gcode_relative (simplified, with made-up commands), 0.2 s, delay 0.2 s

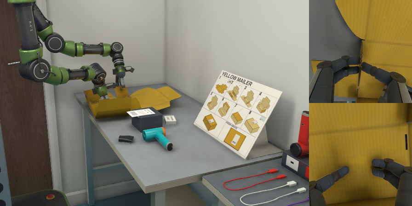R 471 -23 806, 26 -7 -96, -14 -99 3, 47, tips 0 -32 129, 12 32 131, -12 31 130. L 599 106 858, 5 0 -100, -12 -99 0, 0, tips 0 8 129, 12 -8 130, -12 -8 131. Base. Camera -80 -1746 1429, 41 86 -31, 90 -43 0

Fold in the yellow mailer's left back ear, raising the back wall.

T1 G91 G1 X0.0 Y0.0 Z0.0 A0.0 B0.0 C0.0 S60.4
T2 G91 G1 X-14.4 Y1.4 Z-0.5 A-0.6 B-3.4 C0.1 S0.3
